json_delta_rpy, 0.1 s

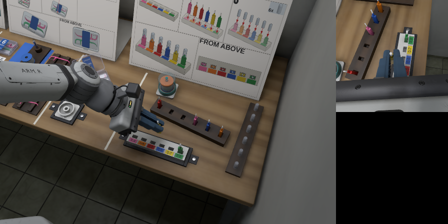R 317 -416 88, -12 -68 -72, -97 22 -5, 5. Base. Camera -64 -426 741, 54 -2 -84, -10 -99 -3

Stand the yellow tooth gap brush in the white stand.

{"arm": {"position": {"x": -3.8, "y": 2.9, "z": -5.4}, "rotation": {"roll": 0.2, "pitch": 0.7, "yaw": -4.0}, "grip": 0.00}}
